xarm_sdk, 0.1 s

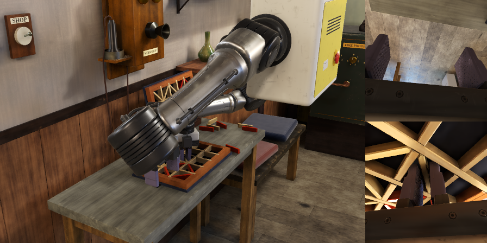R 381 -15 32, 0 0 -100, -70 -71 0, 14. L 260 300 139, 0 -1 -100, 1 -100 1, 94. Camera -315 1119 668, 49 -80 -35, -85 -53 -1
right.set_servo_cartesian([380.9, -15.2, 31.7, -180.0, 0.0, -44.7])
right.set_gripper_position(124)
left.set_servo_cartesian([260.2, 299.8, 138.9, 179.4, 0.3, 0.4])
left.set_gripper_position(849)

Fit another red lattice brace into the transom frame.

right.set_servo_cartesian([380.9, -15.6, 31.3, -180.0, 0.0, -44.7])
right.set_gripper_position(194)
left.set_servo_cartesian([260.1, 299.8, 138.9, 179.4, 0.3, 0.4])
